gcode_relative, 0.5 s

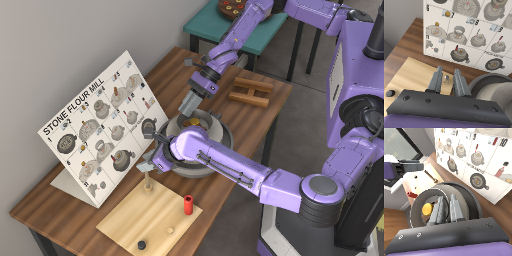R 573 127 162, 45 61 -65, 64 -73 -24, 16. L 642 344 145, 69 -12 -71, -18 -98 0, 28. Camera 358 1040 1065, 14 -67 -72, -98 -21 0

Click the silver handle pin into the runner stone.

T1 G91 G1 X11.3 Y-55.0 Z50.9 A-1.5 B0.2 C-5.1 S16.0
T2 G91 G1 X-0.9 Y-1.9 Z-44.3
